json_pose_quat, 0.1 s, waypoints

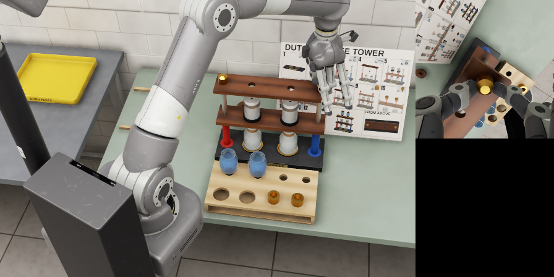R 691 -133 324, -1 0 -100, -59 -81 0, 20, tips 0 -23 175, 30 108 170, 0 21 178, -30 105 172. Base. Camera -469 -606 1451, 53 42 -74, 55 -83 -7
{"arm": {"position": [0.691, -0.133, 0.324], "rotation": [0.000, 0.950, -0.311, -0.003], "gripper": 0.020, "thumb": [0.000, -0.023, 0.175], "index": [0.030, 0.108, 0.170], "middle": [0.000, 0.021, 0.178], "ring": [-0.030, 0.105, 0.172]}, "base": [0.000, 0.000, 0.000]}

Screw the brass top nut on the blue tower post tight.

{"arm": {"rotation": [0.000, 0.951, -0.310, -0.001], "gripper": 0.005, "thumb": [0.000, -0.001, 0.166], "index": [0.030, 0.106, 0.171], "middle": [0.000, -0.013, 0.161], "ring": [-0.030, 0.108, 0.170]}}
